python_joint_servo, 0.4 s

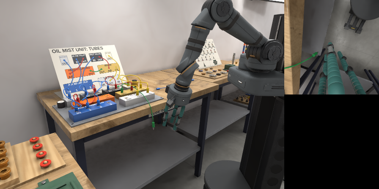R joints -74 60 49 114 -60 18 140, 483 176 752, 17 -19 -97, -96 -23 -12, 46. Torso joints 715. Base. Camera 566 995 1184, 6 -94 -33, -100 -7 0
arm.servo_j([-1.287, 1.046, 0.864, 1.998, -1.043, 0.316, 2.442])
arm.gripper.move(0.046)
torso.move(0.715)
base.move(0.000, 0.000, 0.000)

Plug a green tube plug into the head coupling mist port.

arm.servo_j([-1.160, 0.903, 0.887, 1.938, -0.946, 0.336, 2.347])
arm.gripper.move(0.053)
